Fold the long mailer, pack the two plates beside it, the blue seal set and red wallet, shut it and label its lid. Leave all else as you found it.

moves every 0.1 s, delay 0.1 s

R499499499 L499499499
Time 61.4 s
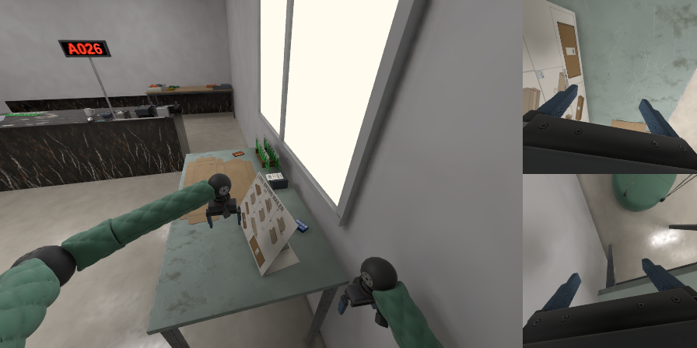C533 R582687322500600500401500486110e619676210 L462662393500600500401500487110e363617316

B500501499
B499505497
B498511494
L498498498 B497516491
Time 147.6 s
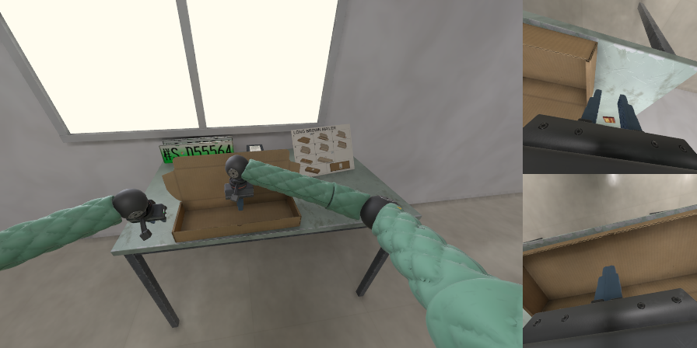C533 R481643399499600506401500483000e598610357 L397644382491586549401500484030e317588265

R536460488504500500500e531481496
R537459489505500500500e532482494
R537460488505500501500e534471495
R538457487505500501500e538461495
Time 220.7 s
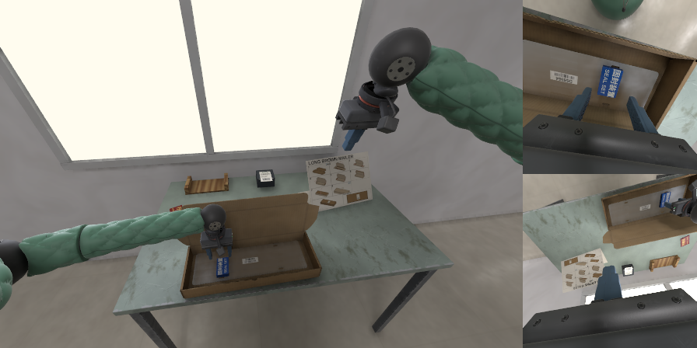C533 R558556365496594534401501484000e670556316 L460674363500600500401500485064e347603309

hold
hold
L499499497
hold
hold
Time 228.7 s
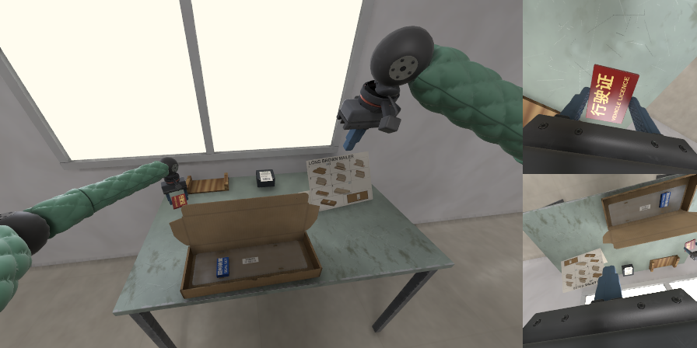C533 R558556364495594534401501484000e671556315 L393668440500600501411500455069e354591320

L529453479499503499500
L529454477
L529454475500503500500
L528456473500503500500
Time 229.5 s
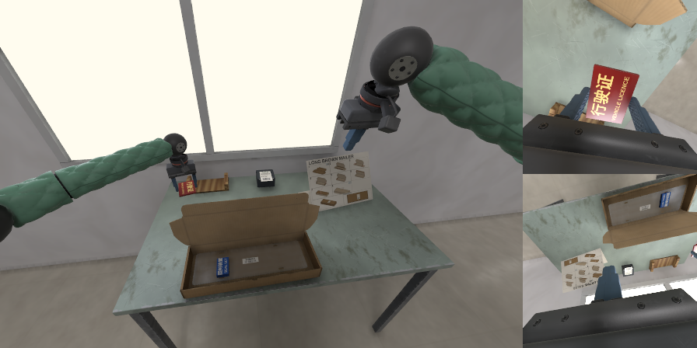C533 R558556365496594534401501484000e670556316 L417632421500600501407500463069e345577315

L529463464500503500500
L529466462499503500500
L530468461499503499500e502491503
L530472459500503499500e501492502
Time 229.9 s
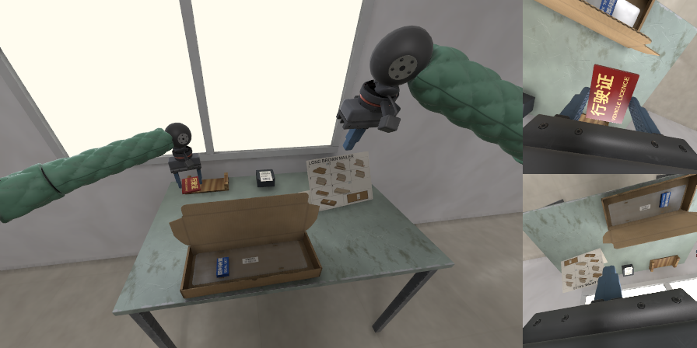C533 R558555365496594534401501484000e670556316 L429618407500600501406500467069e343572314

L530476456500504500500e502493503
L531483454499504500500e503498504
L532488455499504499500e506500506
L534497454499504499500e506504506
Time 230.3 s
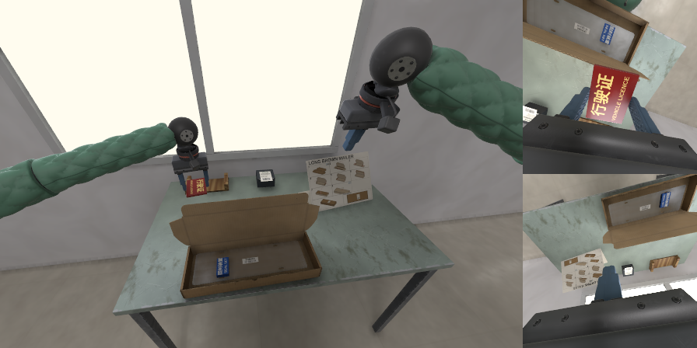C533 R558556365495594534401501484000e670556316 L442608390500600501404500471069e341569314

L535505455499504500500
L535515459500504500500
L536523464500504500500
L535532471499504499500
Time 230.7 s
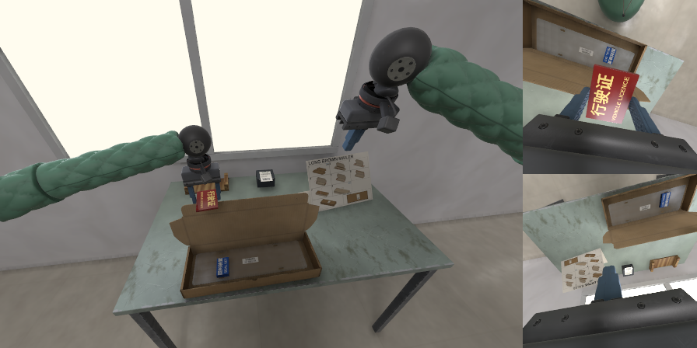C533 R558556365496594534401501484000e670556316 L456611372500600501403500477069e344571316

L534539478499504499500
L532543484500503499500e523525515
L529544490500502500500
L528545495500502500500
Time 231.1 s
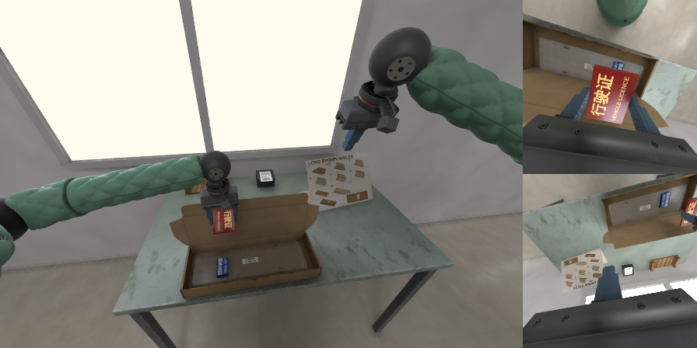C533 R558556365496594534401501484000e670556316 L470626363500600500402500482069e351581321

L529548498
L528548502
L526547505e527527511
L526548507e528525511
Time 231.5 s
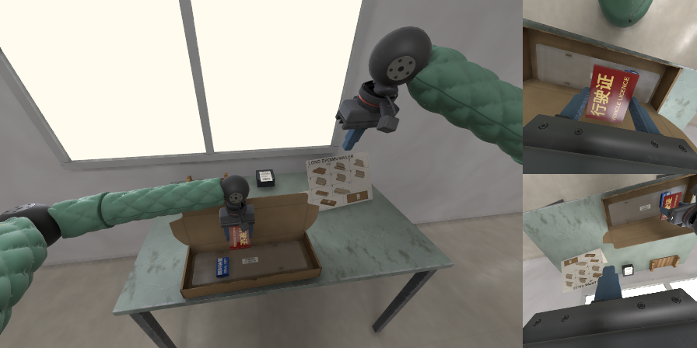C533 R557556365496594534401501484000e670556316 L482646362500600500401500484069e361592326

L525547509
L524546511
L522543511
L514527506
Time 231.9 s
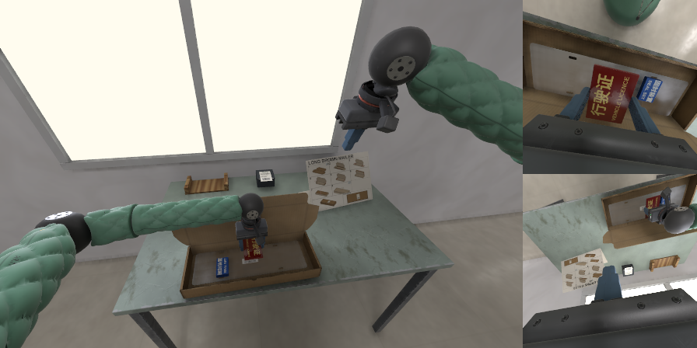C533 R557556365496594534401501484000e669556316 L493667367500600499401500484069e373603330

L505510501
hold
hold
hold
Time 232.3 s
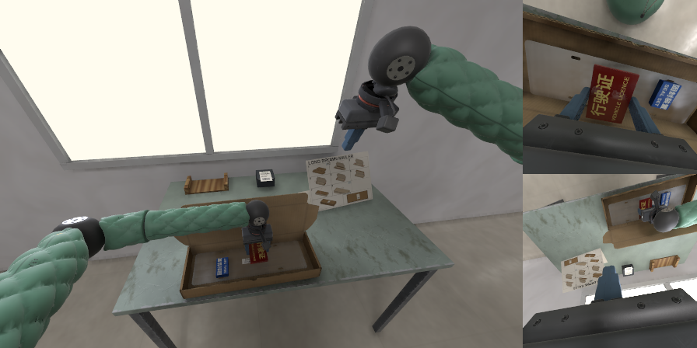C533 R557556364496594534401501484000e669556316 L497674368500600500401500484069e376607330

hold
L499497500
hold
hold
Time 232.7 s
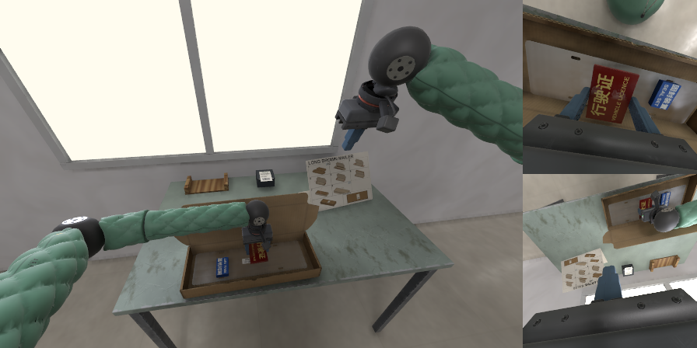C533 R557556365496594534401501484000e669556316 L497674368500600500401500484069e377607331

hold
L499518498500501500500e504508499
L499537498e507516497
L498545498e509521495
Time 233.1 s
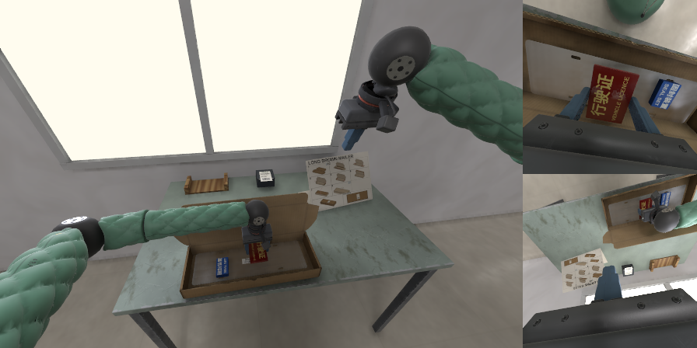C533 R557556365496594534401501484000e669556316 L497676369500600500401500484069e377607330

L499540500e508519495
L499528499
L500519498501501500513
L499506499
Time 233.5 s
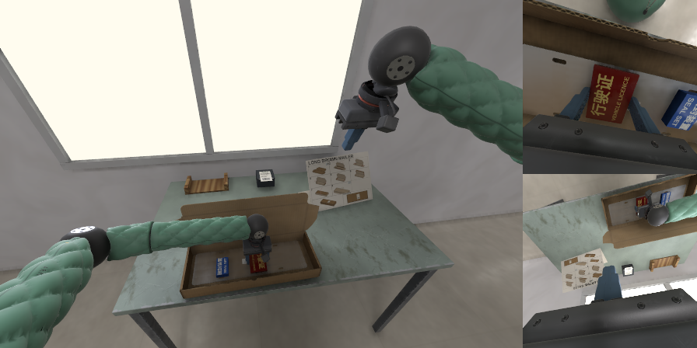C533 R557556365496594534401501484000e669556316 L496693368500600499401500485069e379615328

hold
L499498499
L500495499
L500478499
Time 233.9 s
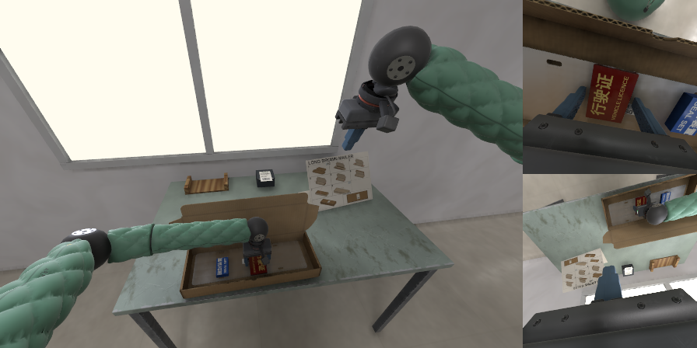C533 R557556365496594534401501484000e669556316 L496695368500600500401500485082e379615328

L499459499
L499448499e496477509
L499451499e498477510
L499467499e500485507
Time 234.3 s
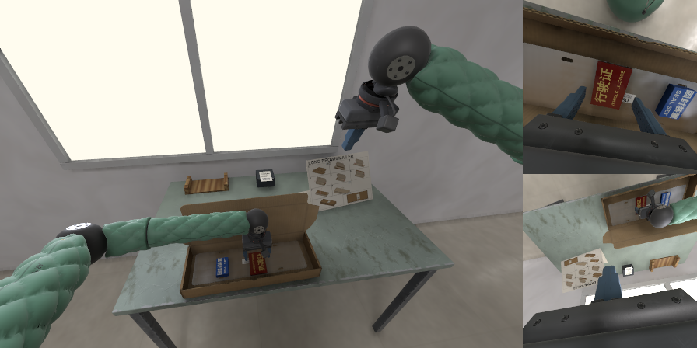C533 R557556365496594534401501484000e669556316 L496682368500600500401500485082e377610329

hold
hold
hold
hold
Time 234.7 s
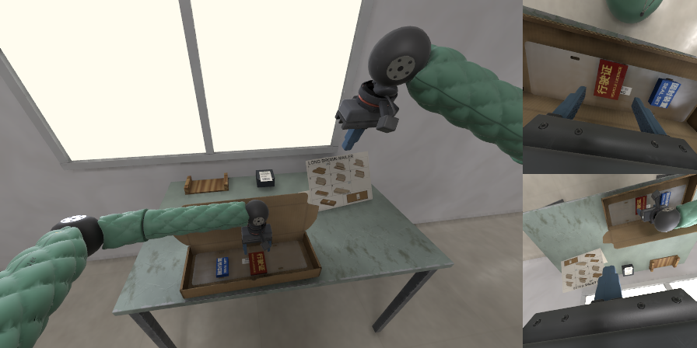C533 R557556365495594534401501484000e669556317 L496674369500600500401500485082e376606331

R485509501499493498500 L481494495503507498500
R472520505498486497500 L462490491506514497500
R463526507498482496500 L450488489507517497500
R463526508498482496510 L451487488507518497497e452482472
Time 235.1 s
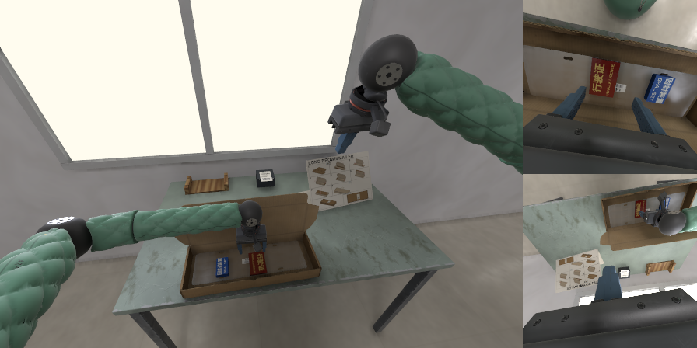C533 R552560366494595532403503475000e665558321 L489672367502600504400502495082e367604327

R466526507498482496507 L454486488507518497500e454480470
R468525507498482497505 L455485489507518497500e455482466
R469525507497482497500 L455484489507518497500e455481462
R468525507497482497512 L455484489507518497497e456481459
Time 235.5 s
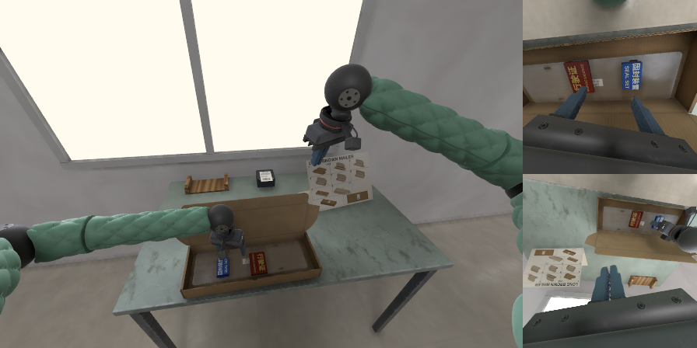C533 R539572370492596527413507451005e658563331 L471667363509599513402506521079e348596313

R466526508498482496500 L452483490508518497500e456479454
R466526508498483496507 L452485490507518496497e460480452
R466525507498483496500 L452484492507518496500e463479451
R467524507498482497506 L454484493507517497497e467480452
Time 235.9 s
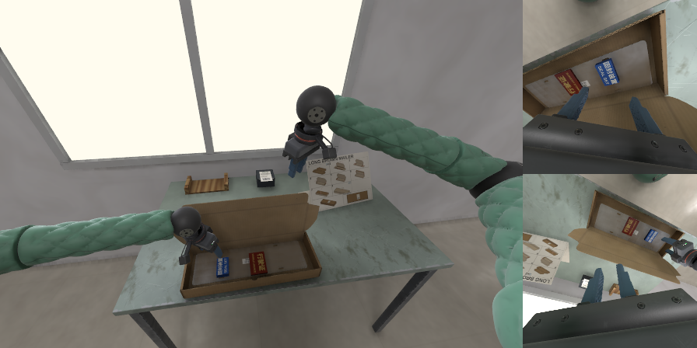C533 R525583374491597521429508430024e647569341 L451661359518596520412507546073e329587293

R468526507498482497500 L454484495507517497500e470480451
R469526508498482497507 L455485496507518497497
R469525508498482496500 L458485498508518497500
R470525508497483496503 L461486501508518497497
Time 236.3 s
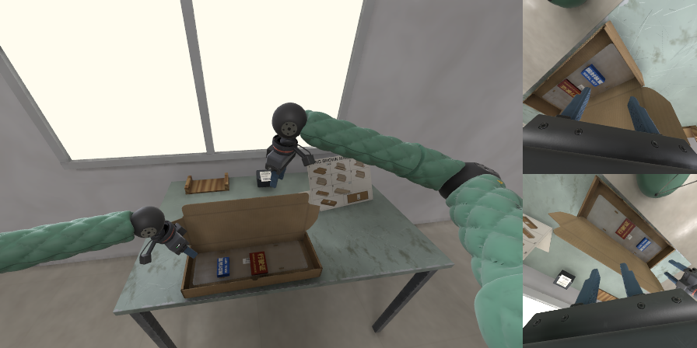C533 R512594378491598515450509414037e636575349 L433654357528593524427505568067e317578272

R469526509497483497500 L462486504508518497500
R470526509498482497500 L466487507507518497497
R470525508498482497500 L471488509507518497500
R471525507498483497500e465507515 L476489512507518497497
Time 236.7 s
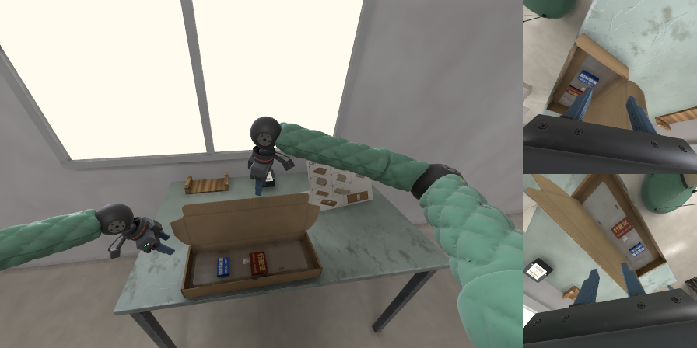C533 R499605382494599509474507404040e623580356 L417649359539589525446500584061e311573255

R470526508498483497500 L482491516508518497500
R470526509498482497500 L489491520508518497497
R470525508498482497500 L498493524507518497500e506504522
R472523508498483497500 L504494525507517497497
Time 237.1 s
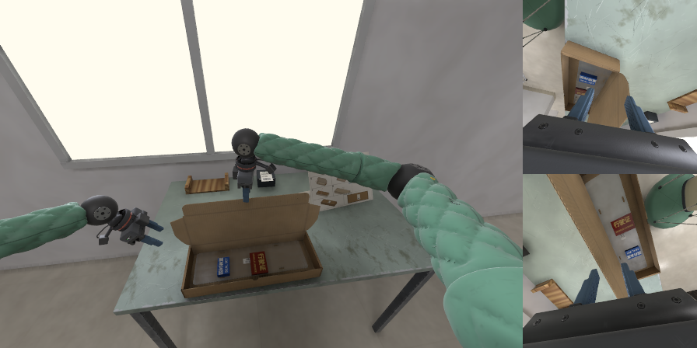C533 R486616386497600504499504400040e611583361 L408646366549584523469492595055e310572252

R482515504499489498500 L506495517505511498500
L504498505502504500497
hold
L502497497501500501497
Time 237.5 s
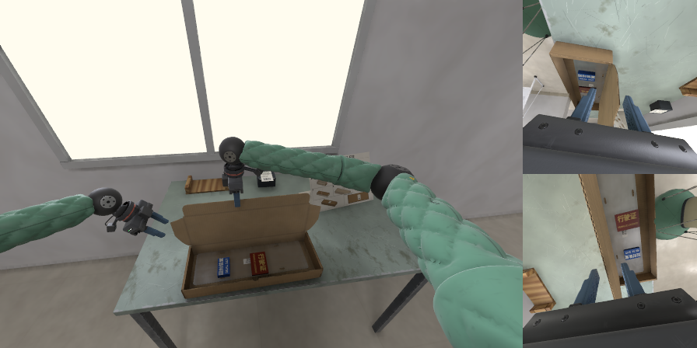C533 R478624387500600501516501401040e602585363 L410645372555581519485487598049e312573257

hold
L500499500500500500497
hold
R501500501 L501499500500500500497
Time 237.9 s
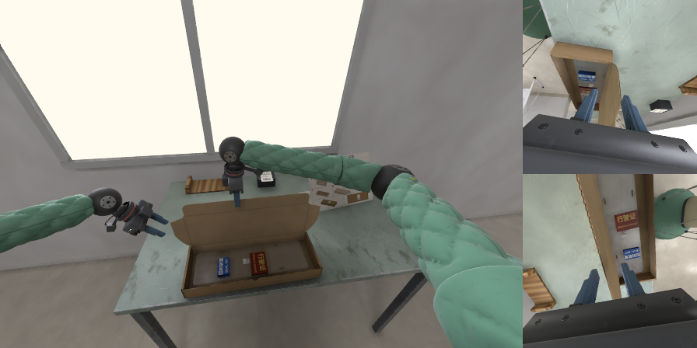C533 R478623388500600502515502401040e602585364 L409645373555581520485486598043e312573258

R502500501
L502498498500500500497
hold
hold
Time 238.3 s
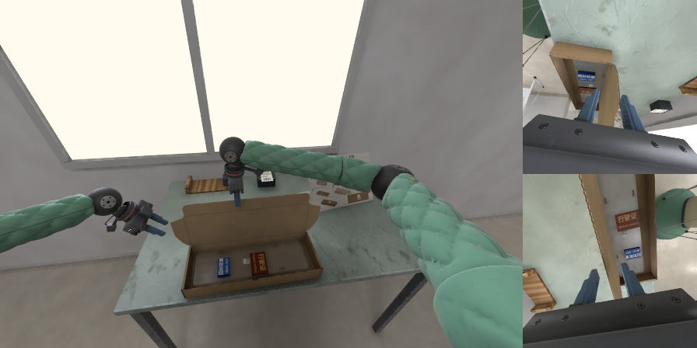C533 R478624388500600502515502401040e602585363 L410645373555581520485486598037e312573257

hold
R501510500500500500491
R501520500500500500482
R501526499
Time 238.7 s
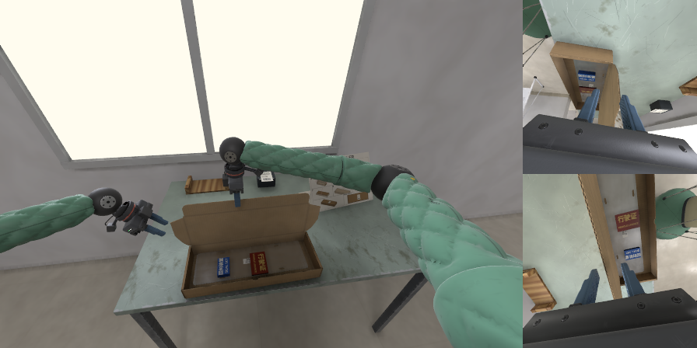C533 R478625388500600502515502401040e602586364 L409645373555581520485486598037e312573258

R501523499500500500500
R501514499
R501505499
hold
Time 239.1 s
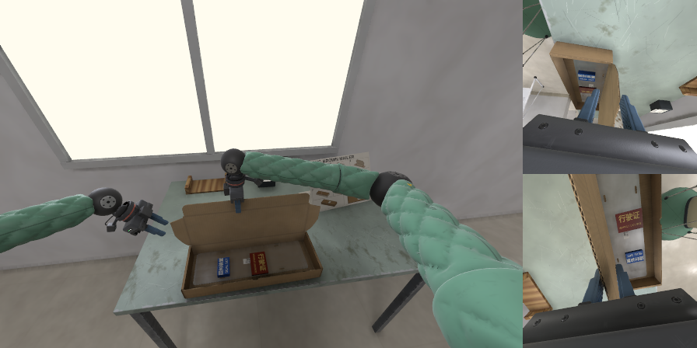C533 R478635388500600502515502401022e602591362 L410645373555581520485486598037e312573257

R501498499500500500478
R501498499
hold
hold
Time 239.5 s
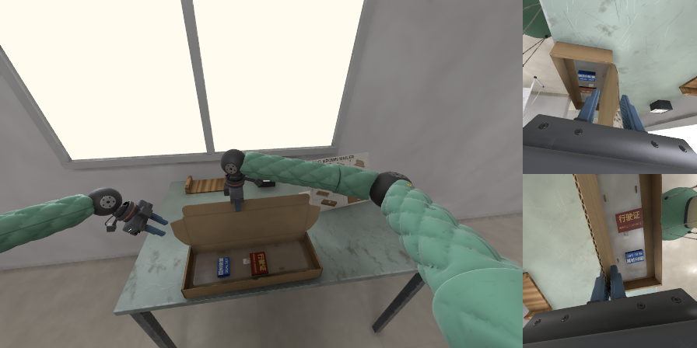C533 R478635388500600502515502401003e602591362 L409645373555581520485486598037e312573258

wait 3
L501498499
R502498498
hold
R502498498
hold
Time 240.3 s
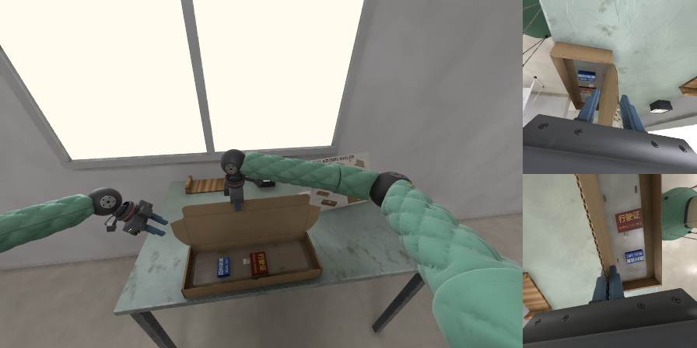C533 R478635388500600502515502401002e602591362 L409645373555581520485486598037e312573257

hold
R502498492507500501500
R503499486515500503500
R504500482520500504500
R504500483520499504500
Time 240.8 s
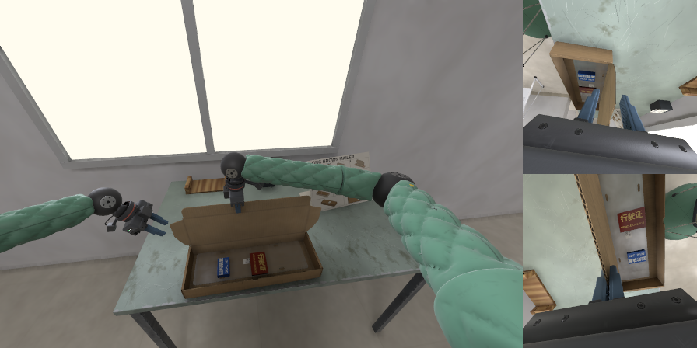C533 R479635385499599511515511402002e605591361 L410645373555581520485486598037e312573257

R504501484520499503500
R503501486520499504500
R503501488521500504500
R502501490521499504500e503504498
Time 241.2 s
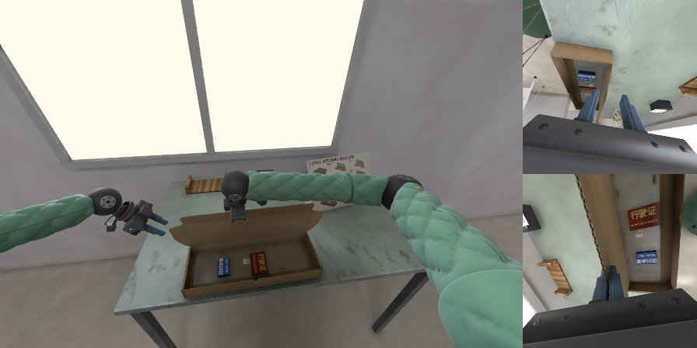C533 R480636379495593538514538409002e609592360 L409645373555581520485486598037e312573258

R502501493521499504500e501504498
R501500496521499504500
R501500498522499504500
R501500499522499504500
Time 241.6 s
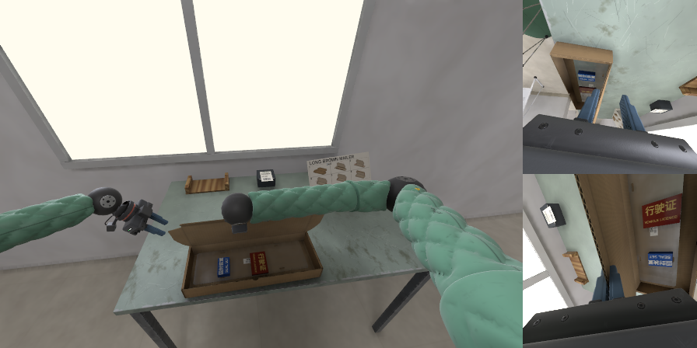C533 R480636376491579561512561422002e610593359 L409645373555581520485486598037e312573258

R501500499522499504500
R501500499521499504500e496508498
R500501498521499504500
R500501499521499503500
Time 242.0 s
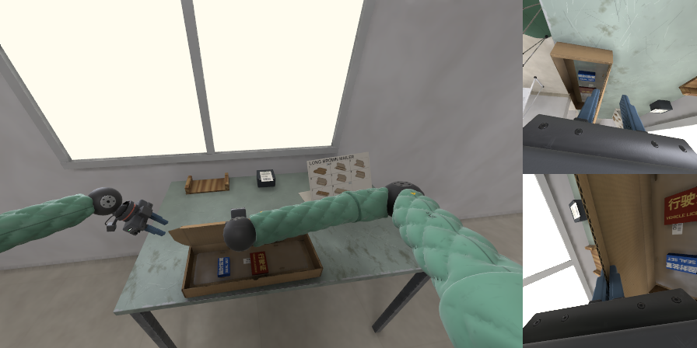C533 R480637376488558580509581442002e610597358 L409645373555581520485486598037e312573258

R501500499521500503500
R501500500521500503500e493508500
R501500500522500503500
R501501500521500503500
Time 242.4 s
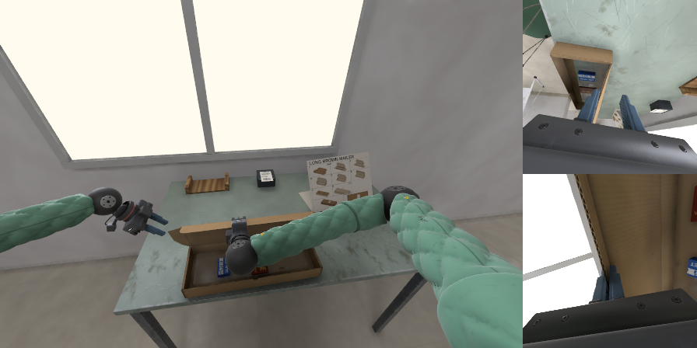C533 R480637376485534593505594467002e608600357 L409645373555581520485486598037e312573258

R501501499521500504500e490508501
R501501499521500503500
R501501499521500503500e491513498
R501501500521500503500e497526490
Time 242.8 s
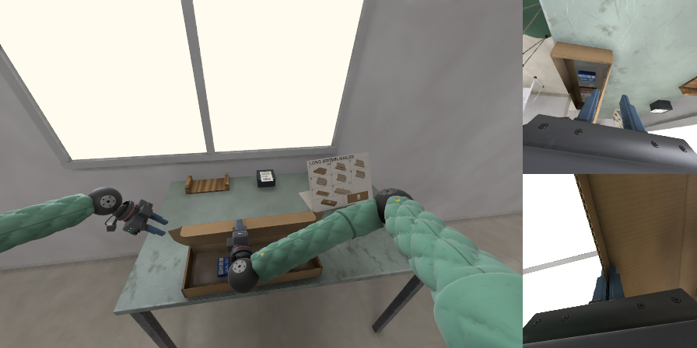C533 R480638376484506599501600495002e605603358 L409645373555581520485486598037e312573258

R502500500521500503500e502537482
R502500499521501504500e505543478
R502501499520501504500e504541477
R502501499519501503500e502537478
